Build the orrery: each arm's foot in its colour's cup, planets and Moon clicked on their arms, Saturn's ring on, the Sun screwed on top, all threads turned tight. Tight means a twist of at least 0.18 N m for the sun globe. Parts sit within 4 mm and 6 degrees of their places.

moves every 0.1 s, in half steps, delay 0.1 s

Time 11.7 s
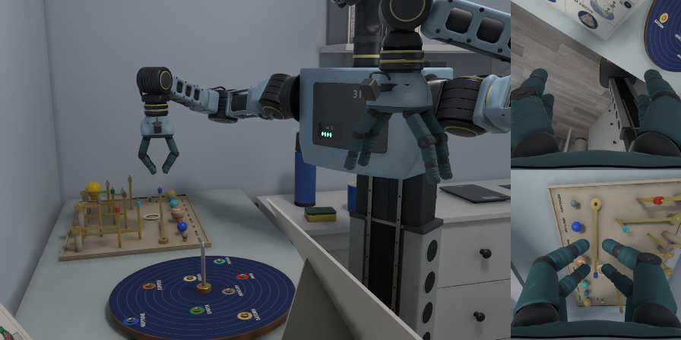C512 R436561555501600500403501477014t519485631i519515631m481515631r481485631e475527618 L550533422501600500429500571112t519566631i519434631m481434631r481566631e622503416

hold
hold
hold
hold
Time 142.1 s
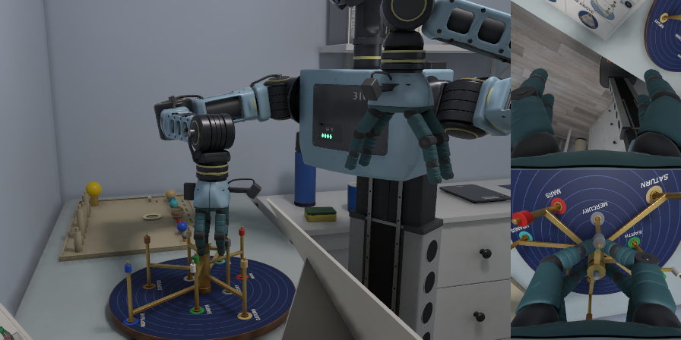C512 R478582469498600500497500400001t519494630i519511630m481518630r481483631e451528541 L551532422500600500429500571112t519566631i519434631m481434631r481566631e622504417

hold
Rt500519489i500464474m500465480r500536478
Rt500508497i500484493m500485495r500515494
Rt500499500i500501500m500501500r500499500
Rt500497500i500503500m500503500r500497500
Rt500495500i500505500m500505500r500496500
R500500503t500483500i500512500m500512500r500488500
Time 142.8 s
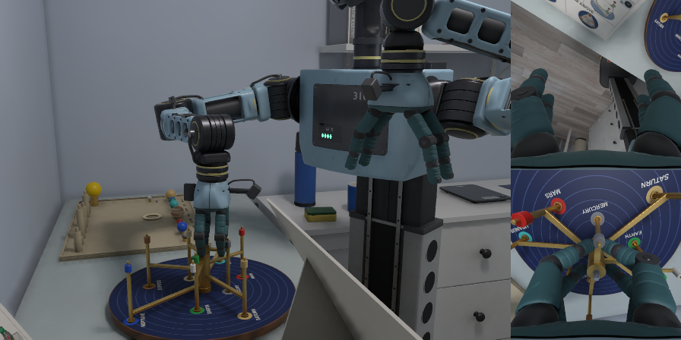C512 R478582469498600500497500400006t519492630i519514631m481520631r481481631e451528541 L551532422500600500429500571112t519566631i519434631m481434631r481566631e622504417

Rt500483500m500512500r500490500
Rt500488500i500508500m500505500r500496500
Rm500498500r500502500
Rm500494500
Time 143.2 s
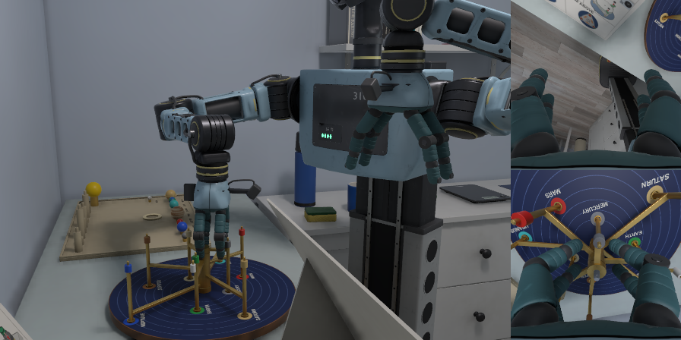C512 R478582469498600500496500400032t519476630i519524631m481531631r481471631e451528541 L551532422500600500429500571112t519566631i519434631m481434631r481566631e622504417

R500496503
R500480503t500500501
R499458504
R493440520
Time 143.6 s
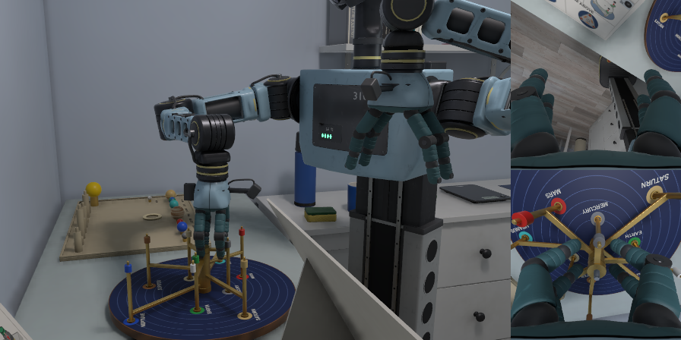C512 R478581469498600500496500400034t519475631i519525631m481525631r481475631e451528541 L551532422500600500429500571112t519566631i519434631m481434631r481566631e622504417

R485432544
R469446582
R455464614500502500500e475480614
R443482640501504498500e480484647
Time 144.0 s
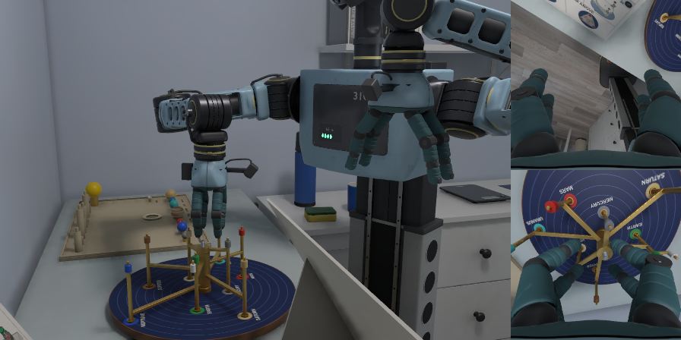C512 R475571477498600499496499400034t519475631i519525631m481525631r481475631e448523551 L551533422500600500429500571112t519566631i519434631m481434631r481566631e622504417

R438492653e492482667
R438498659
R438500659501502498500
R440500660501504498500
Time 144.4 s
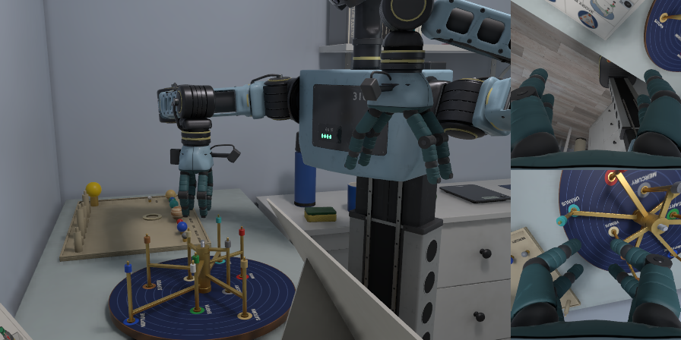C512 R467569498498600499495499400034t519475631i519525631m481525631r481475631e447521572 L551532422500600500429500570112t519566631i519434631m481434631r481566631e622504417

R437500660
R437500660503504500500
R440504657
R447520640503502500500
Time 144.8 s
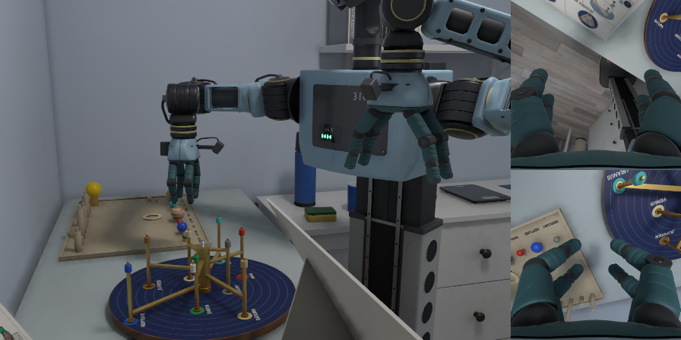C512 R457570523499600498493498400034t519475631i519525631m481525631r481475631e458518601 L551532422500600500429500570112t519566631i519434631m481434631r481566631e622504417

R457544618503502500500
R470576580503502500500
R482598547
R493596522
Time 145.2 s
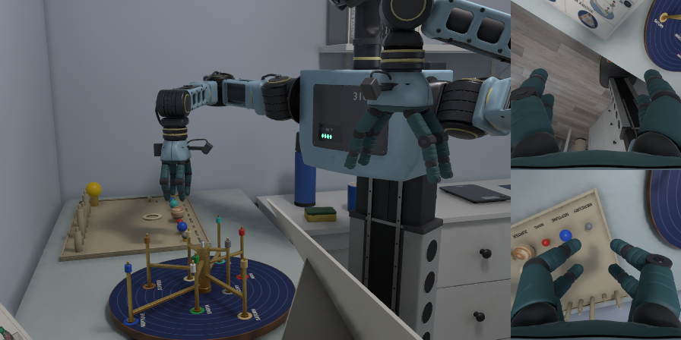C512 R449575543500600499492499400034t519475631i519525631m481525631r481475631e472514616 L551532422500600500429500570112t519566631i519434631m481434631r481566631e622504417

R498580509
R502550504
R503526502
hold
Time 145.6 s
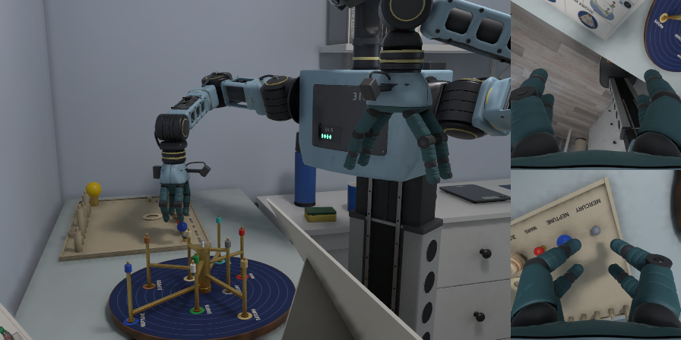C512 R448589546500600500492500400034t519475631i519525631m481525631r481475631e471514616 L550532422500600500429500571112t519566631i519434631m481434631r481566631e622504417

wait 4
R503498500
hold
hold
R503498500t500505500i500496500m500496500r500505500
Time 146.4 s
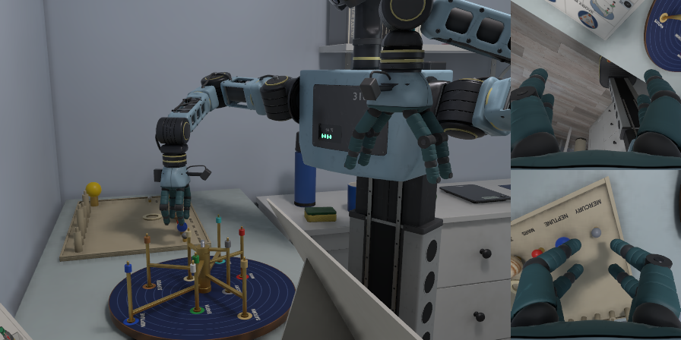C512 R448591546500600500492500400034t519475631i519525631m481525631r481475631e471514616 L551532422500600500429500571112t519566631i519434631m481434631r481566631e622504417

hold
Ri500496500m500496500r500505500
Rt500503499i500496499m500497499r500504499
R502510501t500509497i500488497m500488497r500513496
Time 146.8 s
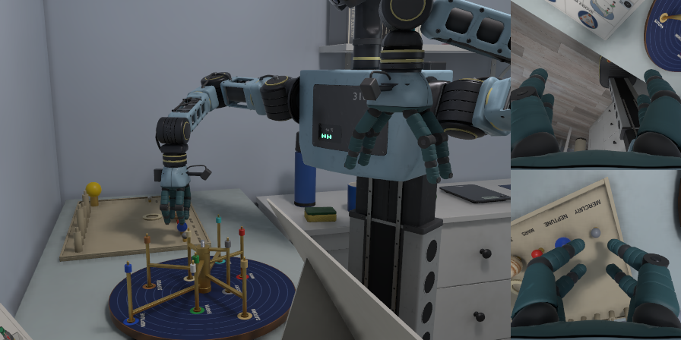C512 R448591545500600500492500400025t519480631i519521631m481521631r481479631e471514616 L551532422500600500429500570112t519566631i519434631m481434631r481566631e622504417

R502534501t500501500i500499501m500499501r500501500
R502552501i500501501m500501501r500498501
R500556500
R503546500
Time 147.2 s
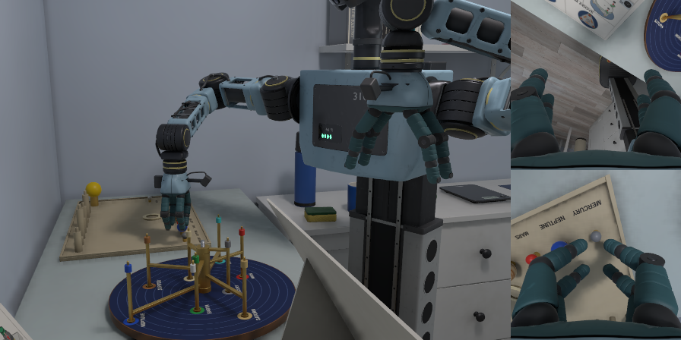C512 R448596545500600500492500400020t519482631i519518631m481518631r481483631e470515615 L551532422500600500429500571112t519566631i519434631m481434631r481566631e622504417

R502532501
R503520502
hold
hold
